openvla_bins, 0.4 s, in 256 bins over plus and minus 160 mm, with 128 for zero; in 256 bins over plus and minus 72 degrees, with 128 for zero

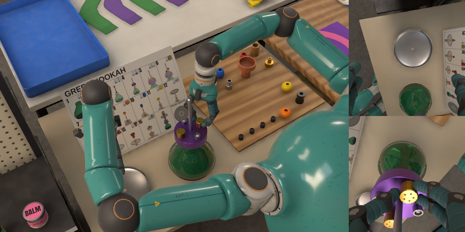R 81 10 1325, -6 78 62, 88 34 -34, 19, tips 0 -18 146, 12 17 146, -12 20 147. L -177 98 1186, 5 64 77, -31 -72 62, 126, tips 0 75 145, 12 -74 147, -12 -74 147. Base. Camera 1231, -5 -64 -76

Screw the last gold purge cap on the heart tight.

130 129 128 132 181 192 7 128 131 127 128 126 127 128 126 127 128 128 128 128 128 128 255 128 128 128 128 128 128 128 128 128 128 128 128
